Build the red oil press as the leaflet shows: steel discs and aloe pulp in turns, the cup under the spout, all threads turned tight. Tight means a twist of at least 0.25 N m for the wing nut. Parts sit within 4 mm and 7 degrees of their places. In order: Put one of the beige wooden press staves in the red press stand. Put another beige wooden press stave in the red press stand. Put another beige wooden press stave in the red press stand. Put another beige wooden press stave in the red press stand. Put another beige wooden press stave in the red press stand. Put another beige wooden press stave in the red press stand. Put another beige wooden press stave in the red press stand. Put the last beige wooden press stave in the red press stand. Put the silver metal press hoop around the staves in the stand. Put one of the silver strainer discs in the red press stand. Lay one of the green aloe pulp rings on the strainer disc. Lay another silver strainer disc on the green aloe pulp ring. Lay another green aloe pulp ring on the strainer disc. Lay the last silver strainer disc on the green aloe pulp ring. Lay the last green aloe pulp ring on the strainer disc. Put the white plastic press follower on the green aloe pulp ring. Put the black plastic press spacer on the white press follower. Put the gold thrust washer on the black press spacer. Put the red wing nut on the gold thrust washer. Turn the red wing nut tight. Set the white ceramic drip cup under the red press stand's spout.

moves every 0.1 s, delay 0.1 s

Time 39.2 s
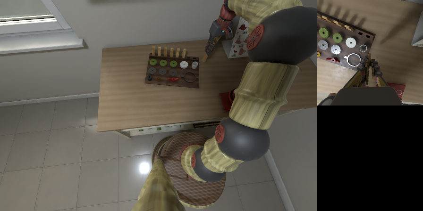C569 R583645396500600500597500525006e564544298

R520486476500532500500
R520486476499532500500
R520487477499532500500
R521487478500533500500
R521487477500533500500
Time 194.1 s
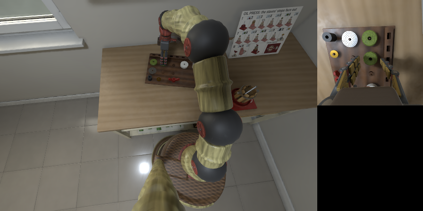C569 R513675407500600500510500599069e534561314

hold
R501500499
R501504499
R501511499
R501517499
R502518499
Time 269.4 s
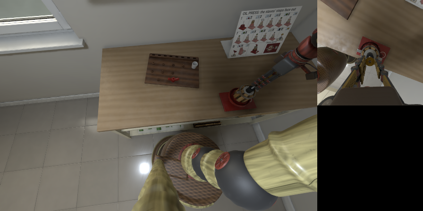C569 R632634331500600500585500552029e568529257

R498499500
hold
hold
hold
R500502499
R500505499
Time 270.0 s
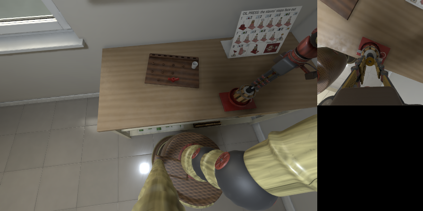C569 R632634331500600500585500552029e568529257

R500507499
R499506499
R499506499
R499504499
hold
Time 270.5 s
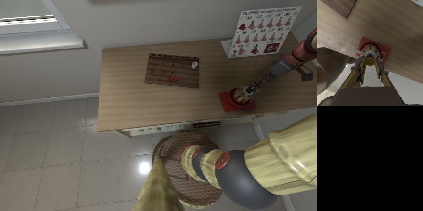C569 R632638331500600500585500552029e569530258

R500499499500500500490
hold
hold
hold
hold
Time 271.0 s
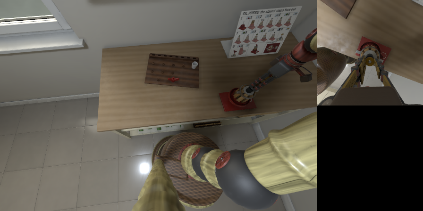C569 R632639331500600500585500552029e569530258

hold
R499502499
R499506499
R499508499
R499507499500500500513
R499504499
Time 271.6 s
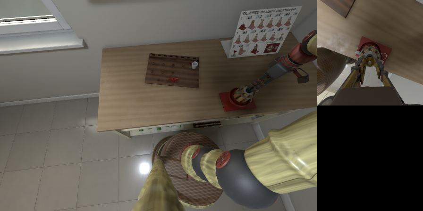C569 R632642331500600500585500552029e570530259

hold
hold
hold
hold
hold
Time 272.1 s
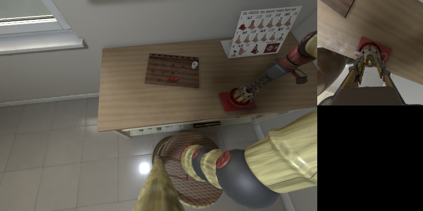C569 R632642331500600500585500552042e570530259

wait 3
R499494499
R499488499
R496479500
R491474502500498500500
R482478506500495500500
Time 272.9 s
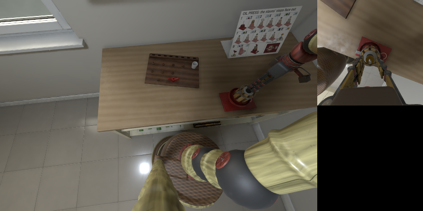C569 R631639331500600500585500552042e569530258

R473489510500492500500
R462503514500490500500
R454512518500487500500
R447518520500485500500
R443519520501484501500
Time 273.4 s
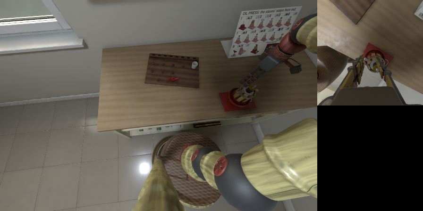C569 R614637339501600499574500567042e563529257

R442519520501484501500
R442520521501484501500
R443520521500484501500
R443520521501484501500
R443520521501484501500
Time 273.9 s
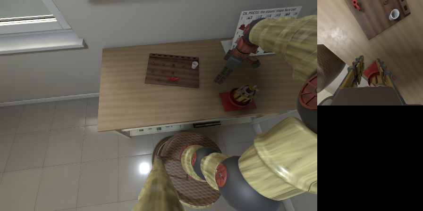C569 R585647350501600499553500585042e558530262

R443520521501484501500
R443520522501484501500
R443520521501484501500
R444520521501484501500
R445519521500484502500
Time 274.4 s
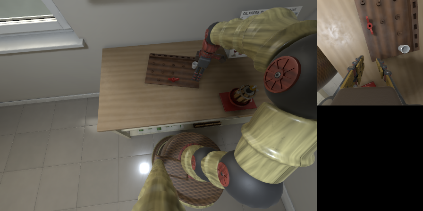C569 R555658361502600500527500596042e552534274

R448519519500485502500
R454517517501486501500
R464517513501489501500
R476517509501493501500
R488515504
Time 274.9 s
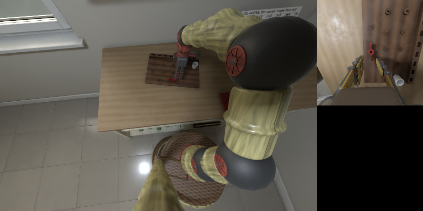C569 R533667369501600500505500600042e546539284

R497511501501499501500
R501505499
hold
hold
R500499499
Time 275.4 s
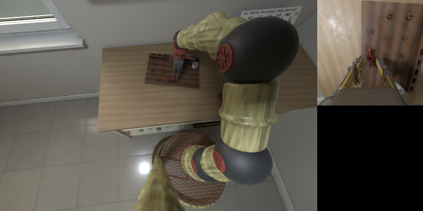C569 R530673371501600500502500600042e544541287

hold
hold
R502498499
hold
hold
hold
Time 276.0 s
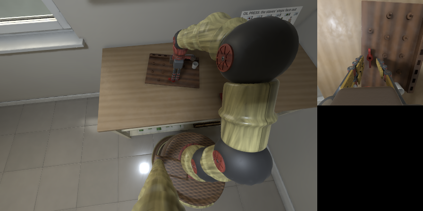C569 R530673371500600500502500600042e544542287

R501502498
R501506498
R501512498
R501516499
R501518499
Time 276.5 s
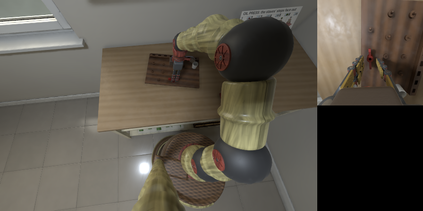C569 R530677371500600500502500600042e544543289

R501517499
R500514498
R500509498
hold
R501499499
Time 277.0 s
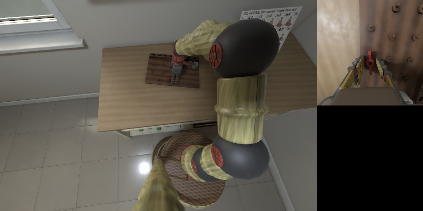C569 R530685370500600500502500600042e543546293

R501498499500500501473
hold
hold
hold
hold
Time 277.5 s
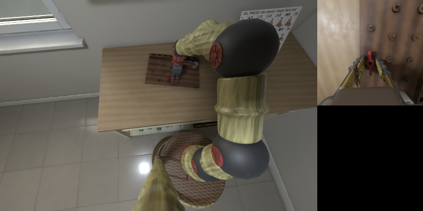C569 R530685370500600500502500600032e543546293

hold
hold
hold
hold
hold
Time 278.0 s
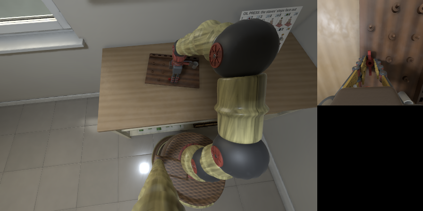C569 R530685370500600500502500600024e543546293

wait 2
R501493499
R502488498
R508481496501505500500
R517478492500511500500
R529476488500518500500
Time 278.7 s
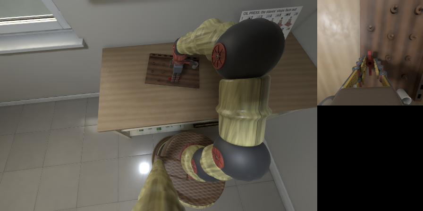C569 R532681370500600500504500600024e544544290

R538476485499524500500
R544475482499529500500
R547473481499532499500
R549472480500533499500
R549472480500532499500
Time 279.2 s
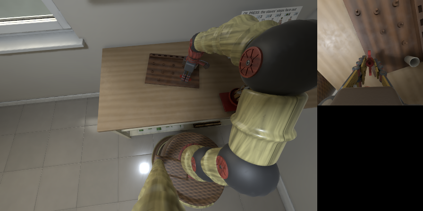C569 R552668362499600500552500586024e553536276

R549472480499532500500
R549472481499533500500
R549473481499533499500
R549472480499532499500
R549472480499532499500
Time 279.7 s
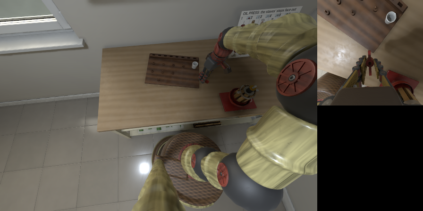C569 R577655352499600501590500543024e559531263

R549472480499533499500
R550472480499533499500
R550472480499533499500
R550473481499532499500
R549473481500532499500
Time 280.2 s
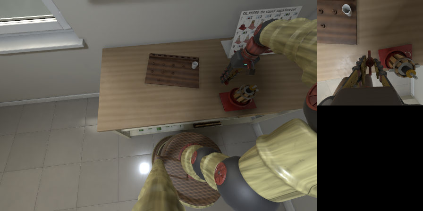C569 R599643343499600500600501492024e561529257

R549473480500532500500
R548473481499532499500
R543476483499529499500
R536481486499524499500
R527491489500518499500
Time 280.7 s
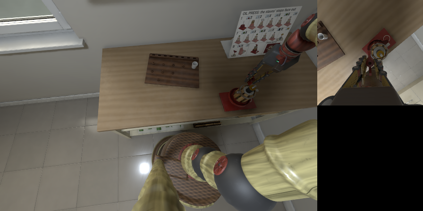C569 R623630334499600500580500441024e565528255

R518502492499512499500
R509509495500507499500
R502509498
R499505499
R498500499500500500500
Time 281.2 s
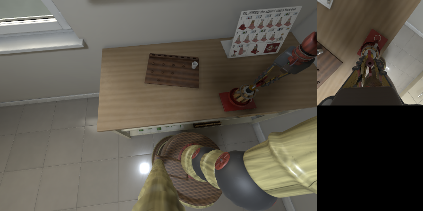C569 R631631331500600500567500426024e567528256

R499498499
hold
hold
hold
R498498499
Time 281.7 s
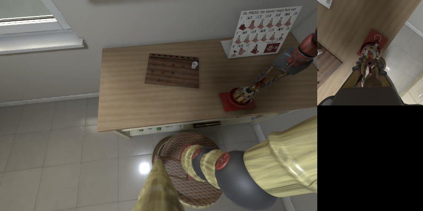C569 R632632331500600500567500426024e568529256

R498497499
hold
hold
hold
R500502499
R500505499
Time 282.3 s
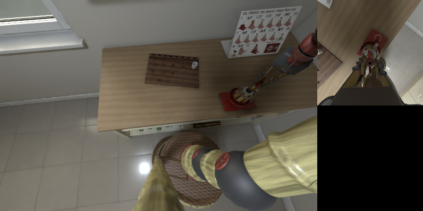C569 R631631331500600500567500426024e568529256

R500507498
R500506499
R499506499
R499504499
R499502499
